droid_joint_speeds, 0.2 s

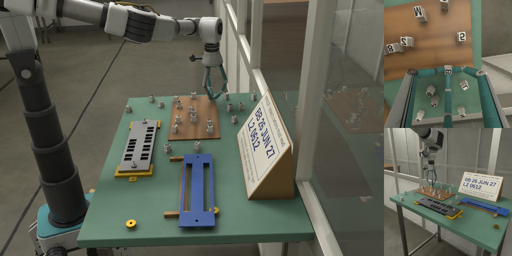R joints 70 16 -88 59 75 -77 14, 692 -102 38, 0 0 -100, 85 52 0, 13, tips 0 -14 199, 12 9 199, -7 5 197. Torso joints 523. Base. Camera 188 -1366 680, 26 82 -50, 94 -33 -5

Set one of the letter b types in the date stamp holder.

[0.02, 0.03, 0.01, 0.05, 0.00, -0.02, 0.02, 1.00, 0.000, 0.015, -0.008, -0.016, -0.010, -0.010, 0.017, -0.011, -0.009, 0.000, 0.000, 0.000, 0.00]
